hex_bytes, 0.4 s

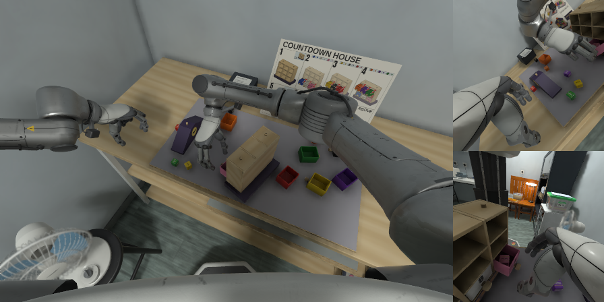R -28 618 389, 31 91 -28, -66 -1 -76, 61, tips 12 12 134, 25 89 136, 7 89 136, -11 46 66. L -308 546 436, 0 100 0, -59 0 -80, 65, tips 12 -10 134, 26 -91 135, 7 -91 135, -11 -43 71. Base. Head -2 55. Camera 686, 0 83 56, 100 0 0

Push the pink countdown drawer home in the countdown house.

7F26B67E081B83B7ED6AF8008008008008008008008008008007EA8218037FE7FD8008008005D1800800800800800800800800800800800800800800800800800
